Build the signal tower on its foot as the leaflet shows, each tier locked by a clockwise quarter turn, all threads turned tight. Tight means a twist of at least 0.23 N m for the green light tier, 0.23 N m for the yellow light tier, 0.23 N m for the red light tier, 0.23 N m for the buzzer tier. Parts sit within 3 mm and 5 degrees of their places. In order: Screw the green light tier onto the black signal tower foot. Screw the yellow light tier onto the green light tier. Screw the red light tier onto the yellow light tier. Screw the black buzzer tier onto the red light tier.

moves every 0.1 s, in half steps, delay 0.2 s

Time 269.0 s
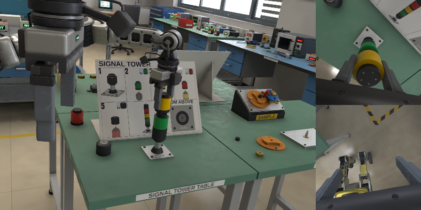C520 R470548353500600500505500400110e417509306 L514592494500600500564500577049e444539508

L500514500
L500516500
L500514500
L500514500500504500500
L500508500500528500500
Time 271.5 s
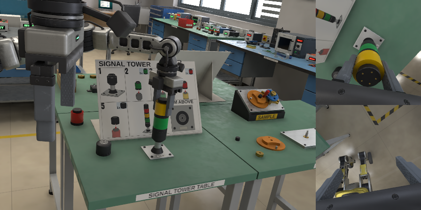C520 R470548353500600500505500400110e417509306 L515596494500600500567500426067e444544509

L498498500
L498484500e498488498
L500462500e497480494
L496432503502502498500e495468495
L488414504504504497500e488460498
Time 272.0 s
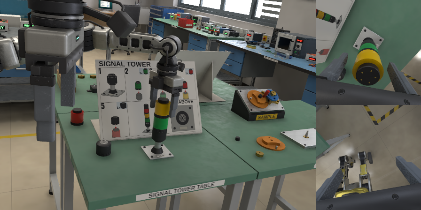C520 R470548353500600500505500400110e417509306 L514594494500600500567500425083e444542509

L469418507503506495500
L447436510503506495500
L426470517503506495500
L411502517503506495500
L406528518504506497500
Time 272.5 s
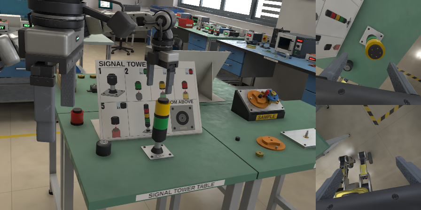C520 R470548353500600500505500400110e417509306 L506574496504600503563500422083e434534517

L408542517504506497500
L410550517502506498500
L410550517501506496500e416540548
L410550517503506495500e415540541
L409550515504506497500
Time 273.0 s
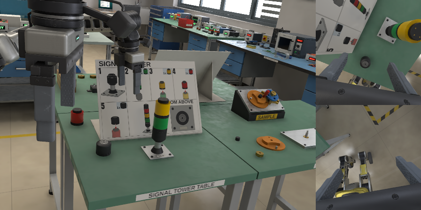C520 R470548353500600500505500400110e417509306 L480584500509599506558500419083e411543534

L409550515502506498500
L410550519502506498500
L410550523503506495500
L413548529503506495500
L421548542503506495500e387570484
